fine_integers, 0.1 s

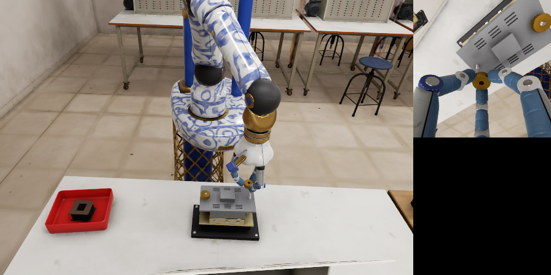R 525 17 171, -2 1 -100, -99 -16 1, 20, tips 0 -19 146, 15 9 146, -15 8 146. Base. Camera 1026 -203 703, -79 16 -59, 18 98 3
52466,1742,17084,23925,-20266,-237,1955,0,-1855,14587,1476,880,14611,-1544,843,14581,0,0,0

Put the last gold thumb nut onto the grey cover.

52885,2282,17158,24816,-19226,-116,456,0,-377,13891,-397,-305,13511,345,-136,13500,0,6,3
